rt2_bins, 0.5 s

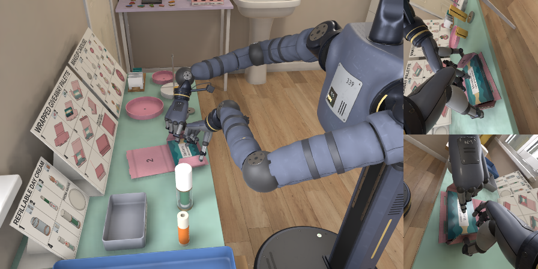R 529 -289 45, 2 6 -100, 35 93 6, 38, tips 15 11 114, 15 84 115, 6 44 74, -10 40 66, -22 39 60. L 490 -199 50, 38 22 -90, -40 91 6, 61, tips 15 4 125, 17 -99 126, 6 -44 75, -10 -40 66, -22 -39 60. Base. Camera 560 718 778, -9 -81 -58, -99 11 0

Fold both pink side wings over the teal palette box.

0 130 136 134 165 114 114 155 128 127 129 128 128 128 128 128 128 128 128 128 128 128 128 120 116 134 110 74 82 103 128 129 127 127 128 127 128 128 128 128 128 128 128 128 128 128 128 128
